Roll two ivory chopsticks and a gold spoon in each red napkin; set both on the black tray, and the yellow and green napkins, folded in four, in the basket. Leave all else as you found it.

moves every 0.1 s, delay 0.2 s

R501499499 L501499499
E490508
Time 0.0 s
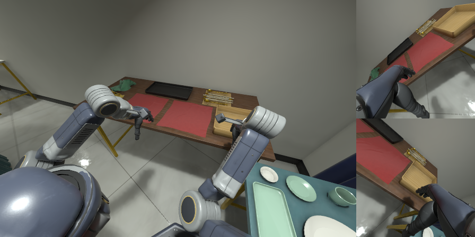C542 R562605335500600500534500594096t515488623i521606624m504606625r487607622l472604602e516607271 L464597345500600500466500406096t515512623i521394624m504394625r487393622l472396602e395590294 E520541

E466527
R500500498 E440549
E425561
E434554
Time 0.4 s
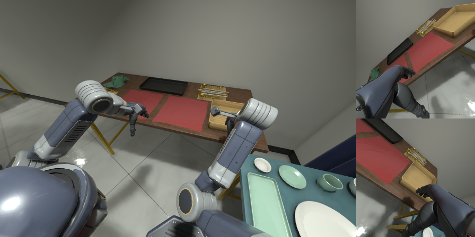C545 R554604340500600500527500596096t515488623i521606624m504606625r487607622l472604602e513606273 L455596343500600500473500404096t515512623i521394624m504394625r487393622l472396602e391589287 E515545

hold
hold
hold
hold
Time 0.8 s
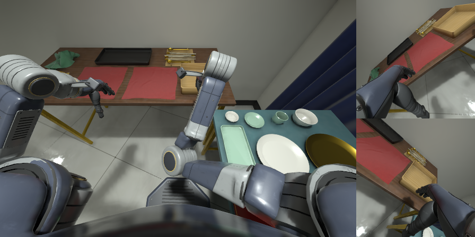C557 R524600352500600500501500600096t515488623i521606624m504606625r487607622l472604602e502602277 L428593330500600500499500400096t515512623i521394624m504394625r487393622l472396602e380585259 E501557

hold
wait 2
B501501500
B506505500
B515512500
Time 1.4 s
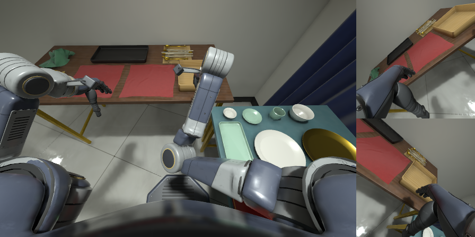C558 R523600353500600500500500600096t515488623i521606624m504606625r487607622l472604602e502602277 L427592329500600500500500400096t515512623i521394624m504394625r487393622l472396602e380585258 E500557

B524519500
L498502502 B532526500
B539532500
B544536501
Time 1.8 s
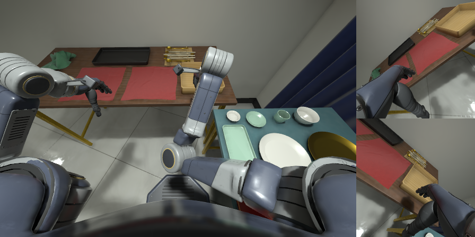C558 R523600353500600500500500600096t515488623i521606624m504606625r487607622l472604602e502602277 L427592329500600500500500400096t515512623i521394624m504394625r487393622l472396602e380585257 E500557

B547538501
B550540500
B551541500
B550541500
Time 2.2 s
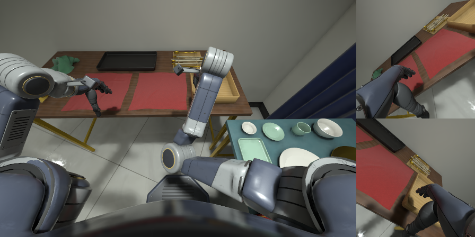C558 R523600353500600500500500600096t515488623i521606624m504606625r487607622l472604602e504602275 L427593329500600500500500400096t515512623i521394624m504394625r487393622l472396602e382585255 E500557

B548539500
B544536500
B539531501
B533526501
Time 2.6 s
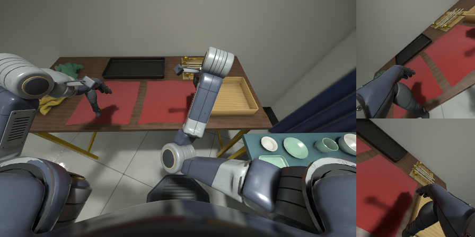C558 R523600352500600500500500600096t515488623i521606624m504606625r487607622l472604602e504602274 L427593329500600500500500400096t515512623i521394624m504394625r487393622l472396602e382585255 E500557

B525520500
B516514500
B508507500
hold
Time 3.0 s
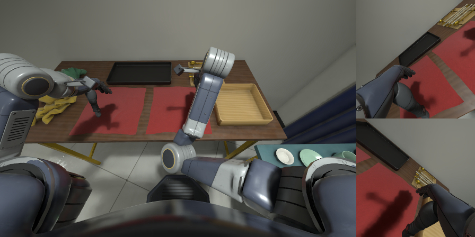C558 R523600352500600500500500600096t515488623i521606624m504606625r487607622l472604602e503602275 L427593328500600500500500400096t515512623i521394624m504394625r487393622l472396602e381585256 E500557

hold
hold
hold
hold
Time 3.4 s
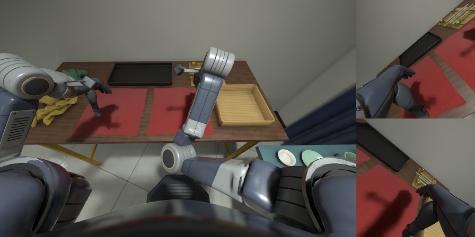C558 R523600352500600500500500600096t515488623i521606624m504606625r487607622l472604602e501602278 L427592329500600500500500400096t515512623i521394624m504394625r487393622l472396602e379585258 E500557

hold
hold
hold
R501499499 L501498499
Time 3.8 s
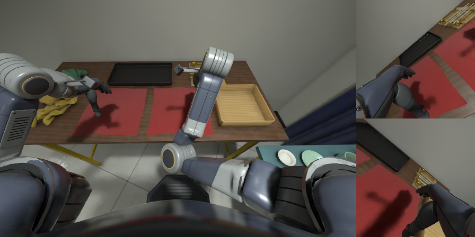C558 R523600353500600500500500600096t515488623i521606624m504606625r487607622l472604602e502602277 L427593329500600500500500400096t515512623i521394624m504394625r487393622l472396602e380585258 E500557

R501494499e500494500 L501494499e500494500
R501486499e500486500 L501486499e500486500
R501478499e500479501 L501478499e500480501
R501474499e499476503 L501473499e500476503
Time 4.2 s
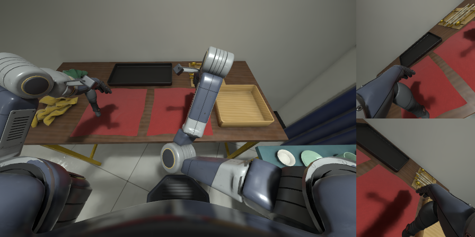C558 R523600353500600500500500600096t515488623i521606624m504606625r487607622l472604602e502602277 L427592329500600500500500400096t515512623i521394624m504394625r487393622l472396602e380585258 E500557

R501475499e500477502 L501475499e500477502
R501476499e500477502 L501476499e500478501
R501478499e500479501 L501478499e500479501
R501480499e500480500 L501480499e500481500
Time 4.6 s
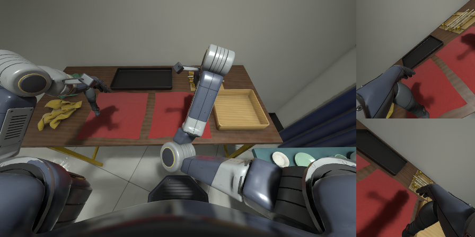C558 R523599353500600500500500600096t515488623i521606624m504606625r487607622l472604602e501602278 L427591329500600500500500400096t515512623i521394624m504394625r487393622l472396602e379585259 E500557

R501485499e501483497 L501485499e501484498
R501493499e502490496 L501492499e501491497
hold
hold
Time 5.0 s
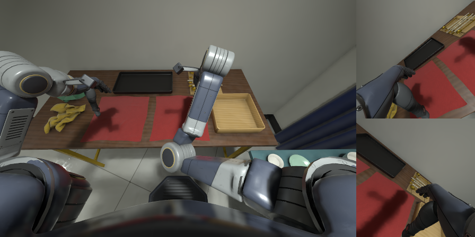C558 R523600353500600500500500600096t515488623i521606624m504606625r487607622l472604602e501602278 L427592329500600500500500400096t515512623i521394624m504394625r487393622l472396602e380585258 E500557

R501499499 L501499499
hold
hold
B506504500
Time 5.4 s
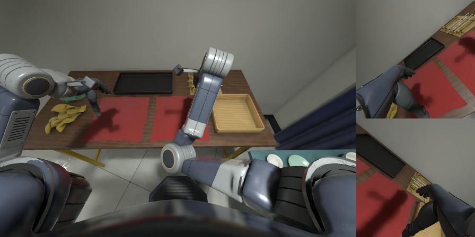C558 R523601353500600500500500600096t515488623i521606624m504606625r487607622l472604602e502602277 L427593329500600500500500400096t515512623i521394624m504394625r487393622l472396602e380585258 E500557

B517512500
B529520499
B538527499
B545532499
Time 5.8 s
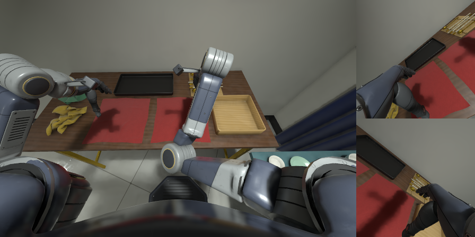C558 R522600354500600500500500600096t515488623i521606624m504606625r487607622l472604602e501602278 L426592330500600500500500400096t515512623i521394624m504394625r487393622l472396602e379585258 E500557

B548534500
B546532500
B540528499
B531522499
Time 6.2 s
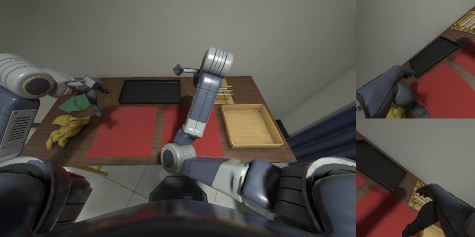C558 R523601353500600500500500600096t515488623i521606624m504606625r487607622l472604602e504602274 L427593329500600500500500400096t515512623i521394624m504394625r487393622l472396602e382585255 E500557

B520514500
hold
hold
hold
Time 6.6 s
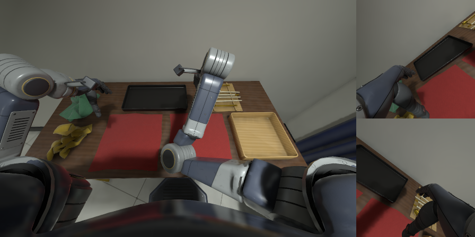C558 R524601352500600499500501600096t515488623i521606624m504606625r487607622l472604602e503602276 L428593328500600500500500400096t515512623i521394624m504394625r487393622l472396602e381585256 E500557

hold
hold
hold
hold
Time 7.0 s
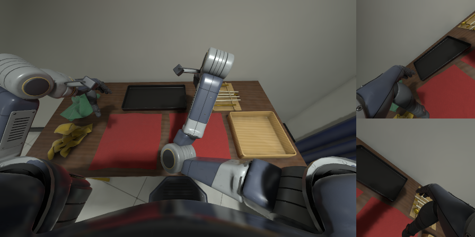C558 R523600353500600500500500600096t515488623i521606624m504606625r487607622l472604602e501602278 L427592329500600500500500400096t515512623i521394624m504394625r487393622l472396602e379585259 E500557

hold
hold
hold
hold
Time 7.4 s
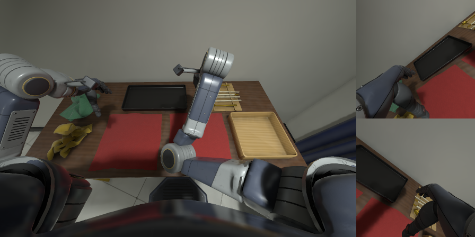C558 R523600353500600500500500600096t515488623i521606624m504606625r487607622l472604602e502602277 L427593329500600500500500400096t515512623i521394624m504394625r487393622l472396602e380585258 E500557

R501499501
R503496503502500500500
R506492506504501500500e506502506
R508489509505501500500e510503511
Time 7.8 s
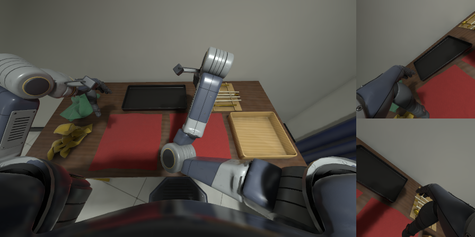C558 R523600353500600500500500600096t515488623i521606624m504606625r487607622l472604602e502602277 L427593329500600500500500400096t515512623i521394624m504394625r487393622l472396602e380585258 E500557

R510486513507501500500e512503513
R512483516508502499500e514503515
R514480518509502499500e518504517
R516478519511501498500e522505519
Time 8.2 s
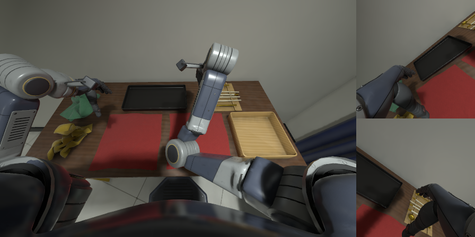C558 R526595359501600509502491600096t515488623i521606624m504606625r487607622l472604602e505603281 L427593329500600500500500400096t515512623i521394624m504394625r487393622l472396602e380585258 E500557

R517477519511501498500e525506519
R518477519511501497500e529506519
R519478519511500497500e532506519
R519480518511500496500e536507517
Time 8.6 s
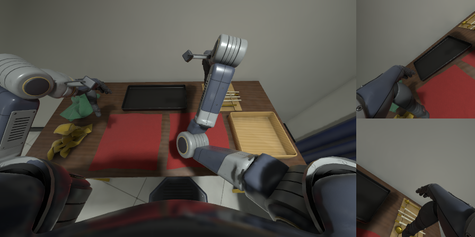C558 R533585368504597524503476597096t515488623i521606624m504606625r487607622l472604602e514605289 L427593329500600500500500400096t515512623i521394624m504394625r487393622l472396602e380585258 E500557

R519483517510500496500e539507515
R519487516509499496500e542506513
R519492514507498495500e544506510
R519497513505498495500e545506506
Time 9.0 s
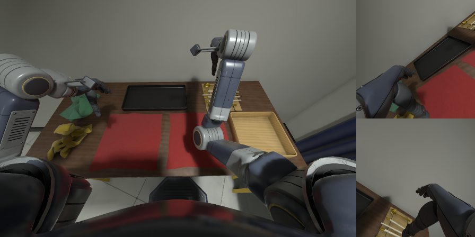C558 R541577377511592538501462592096t515488623i521606624m504606625r487607622l472604602e530607297 L427593329500600500500500400096t515512623i521394624m504394625r487393622l472396602e380585258 E500557

R519504511503498496500e546506502
R519511509501497497500e547506498
R519518507499497498500e546506494
R520524505497498498500e544505490
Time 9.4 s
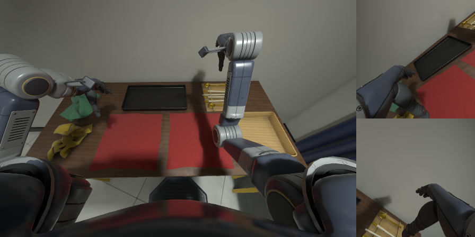C558 R549577383516588544495456590096t515488623i521606624m504606625r487607622l472604602e549610300 L427593329500600500500500400096t515512623i521394624m504394625r487393622l472396602e380585257 E500557

R520529502496498499500e542505487
R521533499494499501500e539504484
R521537495493499502500e536504482
R520538493493500503500e533503480
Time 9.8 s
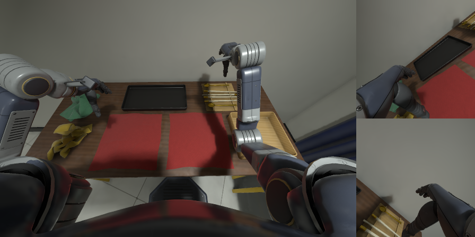C558 R557589385517590540491461592096t515488623i521606624m504606625r487607622l472604602e568612296 L427593329500600500500500400096t515512623i521394624m504394625r487393622l472396602e380585257 E500557

R519539491492500504500e530503479
R519538488491501504500e526502479
R517537486491501505500e522502480
R515534486492501505500e519501480
